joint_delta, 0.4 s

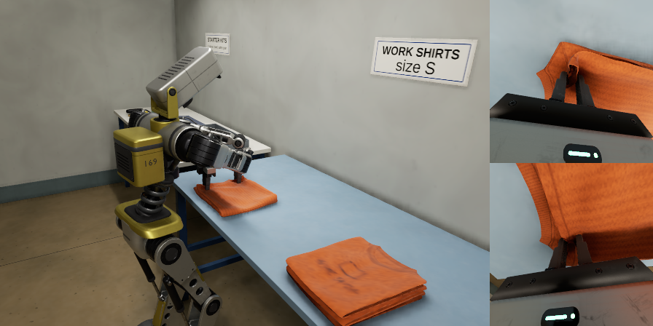R joints 63 -18 -88 66 -118 84 95, 347 191 21, 2 8 -100, -19 -98 -8, 19. L joints 73 27 -90 74 75 -81 -142, 516 154 21, 1 5 -100, -18 -98 -5, 19. Torso joints 415. Base. Camera -575 -1118 724, 63 70 -34, 75 -66 2

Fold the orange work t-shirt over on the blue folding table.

R498507498507498498501494 L497498499501497503502494 B500500500
